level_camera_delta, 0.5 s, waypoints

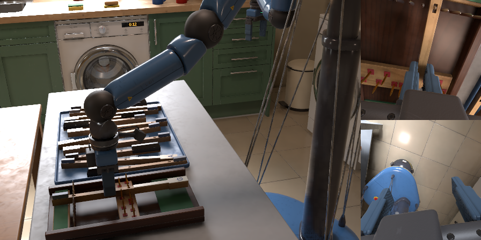R 333 482 1927, 0 100 0, 71 0 70, 94. L -190 602 893, 0 100 0, -23 0 97, 12. Base. Camera 658, -1 42 91, 100 2 0

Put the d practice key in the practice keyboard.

R500500500 L500492501500500500515
